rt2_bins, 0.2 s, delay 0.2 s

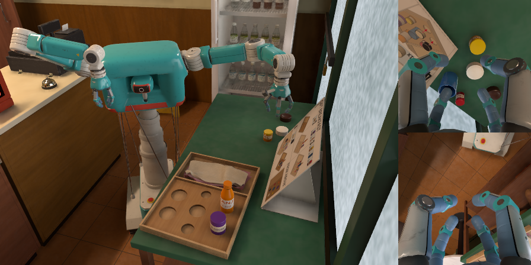R 330 -165 221, 0 -1 -100, 54 84 -1, 32, tips 0 -22 123, 23 0 123, 0 23 123, -23 0 123. L 471 574 176, -1 0 -100, -36 -93 0, 60, tips 0 37 123, 37 0 123, 0 -37 124, -37 0 123. Base. Camera 1573 75 841, -83 11 -55, 16 99 -3

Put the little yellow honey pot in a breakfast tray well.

0 128 128 128 128 128 128 190 128 128 128 128 128 128 128 128 128 128 128 128 125 127 121 128 128 128 133 128 128 128 128 128 128 128 128 128 128 128 128 126 128 128
